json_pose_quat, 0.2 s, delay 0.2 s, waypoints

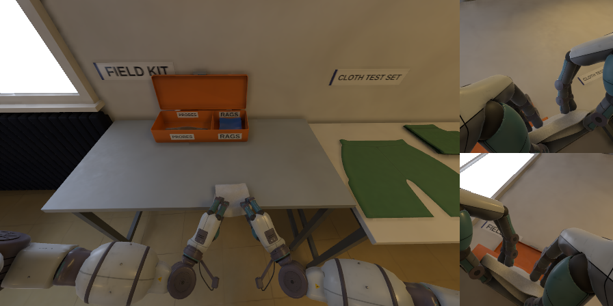R 498 -64 829, 80 38 -46, 41 20 89, 27, tips 21 33 153, 30 81 155, 6 81 155. L 500 27 829, 82 -37 -45, -41 18 -89, 27, tips 22 -34 153, 30 -81 155, 6 -81 155. Base. Head 0 45. Camera 196 0 1448, 71 0 -71, 0 -100 0
{"right": {"position": [0.498, -0.064, 0.829], "rotation": [0.279, 0.453, 0.724, 0.440], "gripper": 0.027, "thumb": [0.021, 0.033, 0.153], "index": [0.030, 0.081, 0.155], "middle": [0.006, 0.081, 0.155]}, "left": {"position": [0.500, 0.027, 0.829], "rotation": [0.284, -0.466, 0.712, -0.442], "gripper": 0.027, "thumb": [0.022, -0.034, 0.153], "index": [0.030, -0.081, 0.155], "middle": [0.006, -0.081, 0.155]}, "base": [0.000, 0.000, 0.000], "head": [0.001, 0.786]}

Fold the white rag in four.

{"right": {"position": [0.498, -0.063, 0.830], "rotation": [0.276, 0.454, 0.725, 0.438], "gripper": 0.000, "thumb": [0.023, 0.052, 0.149], "index": [0.030, 0.067, 0.151], "middle": [0.006, 0.073, 0.152]}, "left": {"position": [0.498, 0.027, 0.832], "rotation": [0.278, -0.469, 0.717, -0.434], "gripper": 0.020, "thumb": [0.021, -0.037, 0.152], "index": [0.030, -0.077, 0.154], "middle": [0.006, -0.081, 0.154]}}
